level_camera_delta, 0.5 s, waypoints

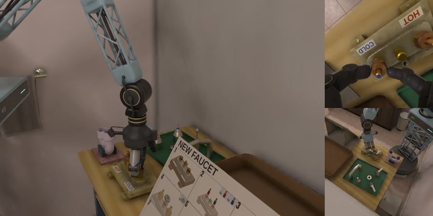R -85 570 882, 0 100 0, 15 0 99, 29, tips 0 -27 158, 30 122 160, 0 25 160, -30 125 157. Camera 1453, 0 36 93, 100 1 0

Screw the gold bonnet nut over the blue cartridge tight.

R500500500500500500485t500503499i500496504m500493498r500489509
